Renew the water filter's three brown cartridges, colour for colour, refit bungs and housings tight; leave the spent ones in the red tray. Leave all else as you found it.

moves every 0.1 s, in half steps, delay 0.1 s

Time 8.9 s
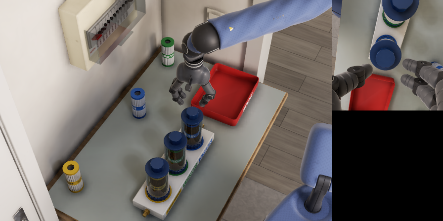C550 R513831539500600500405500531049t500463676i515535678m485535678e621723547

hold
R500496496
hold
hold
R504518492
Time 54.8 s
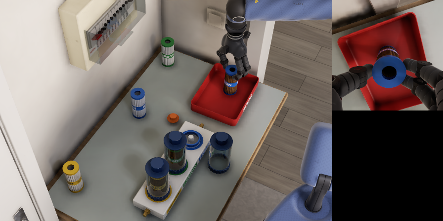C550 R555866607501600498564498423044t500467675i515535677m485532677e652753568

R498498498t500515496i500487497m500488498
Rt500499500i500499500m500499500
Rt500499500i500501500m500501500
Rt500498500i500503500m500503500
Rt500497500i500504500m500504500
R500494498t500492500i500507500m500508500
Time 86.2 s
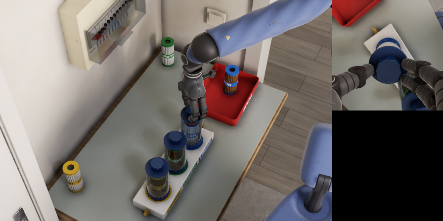C550 R513841537500600500547500412046t500465676i515534678m485534678e619723547

R498498494502400500500e498480480
R498498496500400500500
R500496496500400498500e500480478
R502498496500400498500
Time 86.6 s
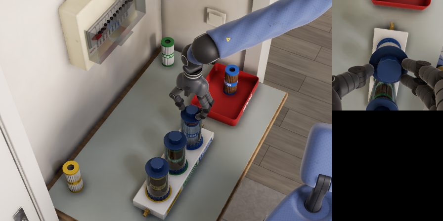C550 R512841537500600500594500466046t500465676i515534678m485534678e618718542

R502498494502400500500e500480476
R500498494502398500500
R500498496500398500500e498480476
R502496496500400498500
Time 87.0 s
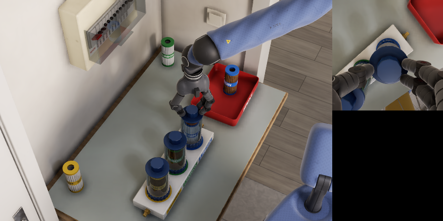C550 R513841536500600501593500538046t500465676i515534678m485534678e617714536

R504496498500400498500
R502498496500398500500e498482476
R500498498500398500500
R502498498502400500500
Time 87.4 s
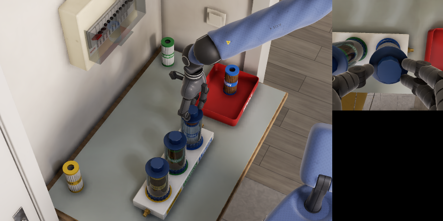C550 R513841536500600500543500590046t500465676i515534678m485534678e617709531

R502498498502426500500
R500498498500464500500
hold
hold
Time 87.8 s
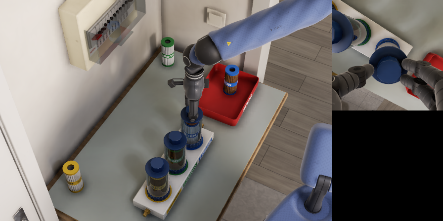C550 R513841537500600500501500600046t500465676i515534678m485534678e616706527

R500498496
hold
hold
R502496494
hold
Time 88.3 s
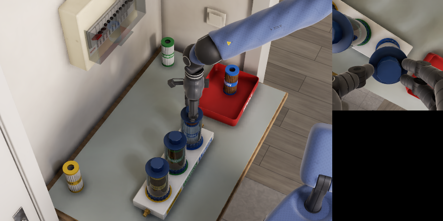C550 R513841537500600500502500600046t500465676i515534678m485534678e617706527

hold
R500498496
hold
Rt500503500i500496500m500496500
R498498498t500506500i500494500m500494500
Rt500507499i500495499m500495499e498510514
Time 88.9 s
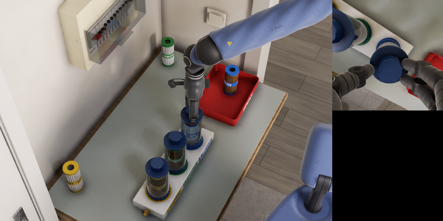C550 R514841536500600500502500600045t500465676i515533678m485533678e617706527

R498500498t500516496i500487497m500489497
Rt500524490i500480493m500482493
Rt500525489i500478492m500480493
Rt500528488i500475492m500478493
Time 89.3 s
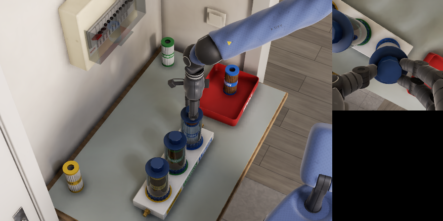C550 R514841536500600500502500600032t500473675i515529677m485527676e617707528

Rt500527489
R498496496500506500500e500512514
R498496496500540500500e503526534
R498496496500578500500
R498498496500598500500
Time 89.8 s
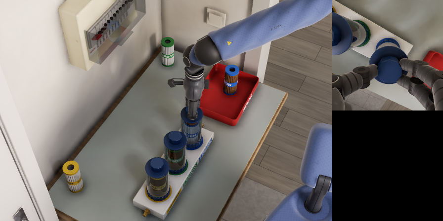C550 R514841536500600500513500599032t500473675i515529677m485526677e617709531

R498498496500600502500e503524532
R498498496500600502500
R498498496498602502500e503524528
R498498498498602500500
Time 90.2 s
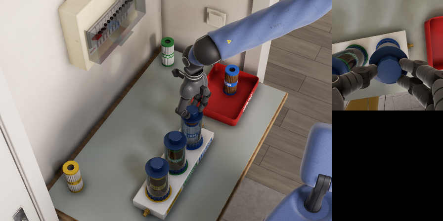C550 R513841536500600501575500566032t500473675i515528677m485526677e618714538

R498498498500602500500
R498498496500600502500e503526528
R500498498500600502500
R500498498500602502500
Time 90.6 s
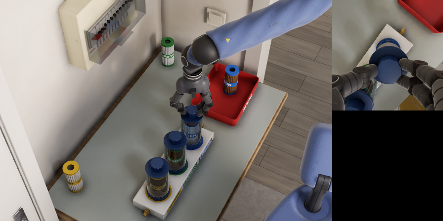C550 R512841537500600500600500499032t500473675i515528677m485526677e618719542

R500498498500602500500e501524526
R500498498500600502500
R500498496500600502500e502522522
R502498498500600502500
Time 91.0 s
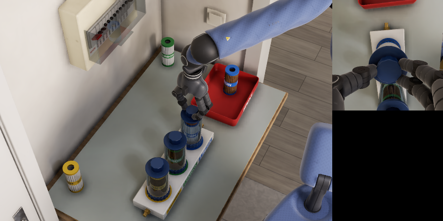C550 R512841537500600500574500432032t500472675i515528677m485525677e618723547

R502498496500598500500e502522520
R502498496500594500500e502510510
R502498496500596502500t500529488m500481494e504506506
R504498496500598502500
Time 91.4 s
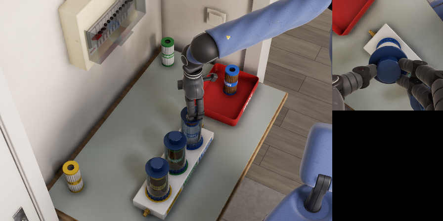C550 R513842538500600500512500401032t500472675i515528677m485525677e619727550

R504498496500600502500e502522520
R502498496500602500500
R502498494500602500500e500520518
R504498494500600500500
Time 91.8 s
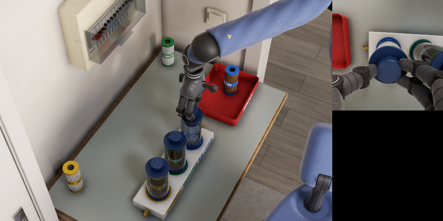C550 R513842538500600500443500418032t500472675i515528677m485525677e619730553

R504498492500600500500e502520516
R502498492500600500500e500520516
R502498492500602500500e500520516
R502498492500602502500e500520518
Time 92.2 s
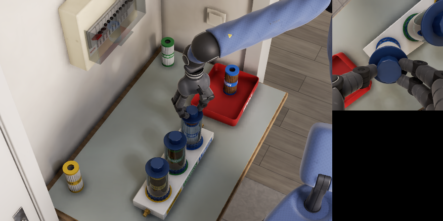C550 R514842538500600500403500477032t500472675i515528677m485526677e619734556

R502498492500578500500e500516514
R500498492500538500500
R498498494500510500500
hold
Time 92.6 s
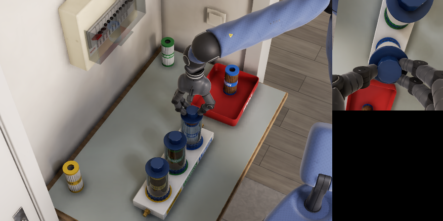C550 R514842537500600500405500530032t500473675i515528678m485526677e619736558

hold
Rt500515495i500488497m500489497e500494496
R500498494500496500500t500501500i500499500m500499500e500486488
R500498494500494500500t500499500i500501500m500501500e502482484
